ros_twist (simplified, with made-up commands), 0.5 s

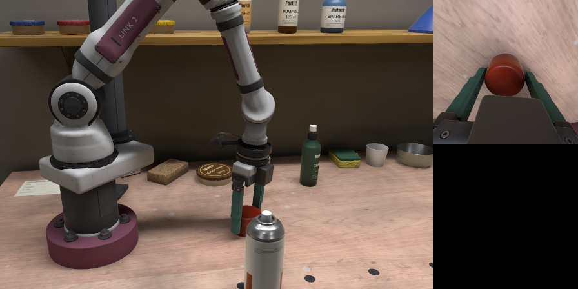R 214 221 25, -7 0 -100, 0 -100 0, 68. Camera 589 -391 448, -56 76 -34, 80 60 1

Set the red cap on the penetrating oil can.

twist: {linear: {x: 0.000, y: -0.001, z: -0.001}, angular: {x: 0.00, y: 0.00, z: 0.00}}
gripper: {position: 0.060}
